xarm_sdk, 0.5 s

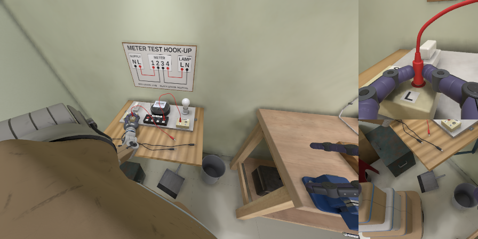R 355 -93 399, -6 73 -68, 98 -7 -16, 126, tips 0 -74 146, 0 74 147. L 317 721 62, 59 81 -1, 81 -59 0, 5, tips 0 11 145, 0 -11 145. Base. Camera 74 52 648, 52 47 -71, 67 -75 0
right.set_servo_cartesian([355.0, -93.2, 399.3, -166.7, -45.7, 76.3])
right.set_gripper_position(850)
right.move_thumb(0.0, -74.4, 146.1)
right.move_index(0.0, 73.6, 146.7)
left.set_servo_cartesian([316.8, 721.1, 62.2, 172.0, -89.3, 61.7])
left.set_gripper_position(37)
left.move_thumb(0.0, 11.4, 145.2)
left.move_index(0.0, -10.7, 145.3)
base.move(0.0, 0.0, 0.0)

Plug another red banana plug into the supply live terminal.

right.set_servo_cartesian([355.6, -91.9, 399.3, -166.8, -45.7, 76.3])
left.set_servo_cartesian([316.4, 720.0, 58.2, 174.2, -88.5, 59.4])
left.set_gripper_position(0)
left.move_thumb(0.0, -13.3, 131.3)
left.move_index(0.0, 24.2, 123.6)
base.move(0.0, 0.1, 0.0)
